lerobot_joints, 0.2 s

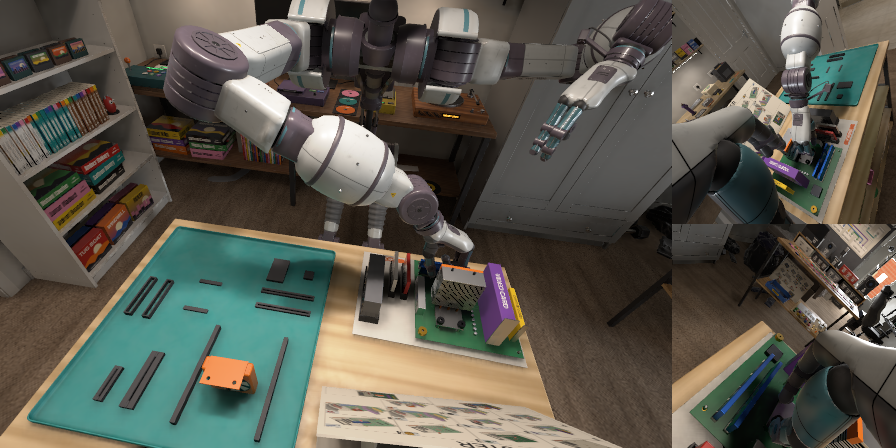R joints 120 11 -118 110 77 -24 4, 504 244 86, 11 5 -99, -16 99 3, 10, tips 21 36 153, 23 80 155, 9 54 92. L joints 121 119 -71 139 118 -74 -17, 331 430 385, 0 0 -100, -77 64 0, 119, tips 21 12 152, 34 -127 155, 9 -129 155. Torso joints 479. Base. Camera 1056 16 694, -74 -7 -67, -15 99 7
{"right_j1.pos": 120.3, "right_j2.pos": 11.0, "right_j3.pos": -117.6, "right_j4.pos": 109.7, "right_j5.pos": 77.4, "right_j6.pos": -24.4, "right_j7.pos": 4.0, "right_grip.pos": 8, "right_thumb_x.pos": 21.1, "right_thumb_y.pos": 36.4, "right_thumb_z.pos": 153.4, "right_index_x.pos": 23.4, "right_index_y.pos": 79.5, "right_index_z.pos": 155.3, "right_middle_x.pos": 8.6, "right_middle_y.pos": 53.5, "right_middle_z.pos": 92.1, "left_j1.pos": 120.7, "left_j2.pos": 118.7, "left_j3.pos": -71.0, "left_j4.pos": 138.9, "left_j5.pos": 118.4, "left_j6.pos": -73.8, "left_j7.pos": -17.0, "left_grip.pos": 100, "left_thumb_x.pos": 21.0, "left_thumb_y.pos": 12.1, "left_thumb_z.pos": 152.4, "left_index_x.pos": 33.8, "left_index_y.pos": -126.7, "left_index_z.pos": 154.7, "left_middle_x.pos": 8.6, "left_middle_y.pos": -128.5, "left_middle_z.pos": 154.6, "t1.pos": 479.1, "forward.pos": 0.0, "left.pos": 0.0, "turn_left.pos": 0.0}

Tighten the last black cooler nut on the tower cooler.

{"right_j1.pos": 117.4, "right_j2.pos": 12.6, "right_j3.pos": -114.4, "right_j4.pos": 112.6, "right_j5.pos": 63.1, "right_j6.pos": -30.2, "right_j7.pos": 21.5, "right_grip.pos": 8, "right_thumb_x.pos": 21.3, "right_thumb_y.pos": 36.0, "right_thumb_z.pos": 153.4, "right_index_x.pos": 23.4, "right_index_y.pos": 79.2, "right_index_z.pos": 155.2, "right_middle_x.pos": 8.5, "right_middle_y.pos": 53.6, "right_middle_z.pos": 92.4, "left_j1.pos": 120.7, "left_j2.pos": 118.7, "left_j3.pos": -71.0, "left_j4.pos": 138.8, "left_j5.pos": 118.5, "left_j6.pos": -73.8, "left_j7.pos": -17.0, "left_grip.pos": 100, "left_thumb_x.pos": 22.0, "left_thumb_y.pos": 12.5, "left_thumb_z.pos": 152.8, "left_index_x.pos": 33.9, "left_index_y.pos": -128.3, "left_index_z.pos": 154.8, "left_middle_x.pos": 8.6, "left_middle_y.pos": -129.1, "left_middle_z.pos": 154.6, "t1.pos": 478.9, "forward.pos": 0.2, "left.pos": 0.0, "turn_left.pos": 0.0}
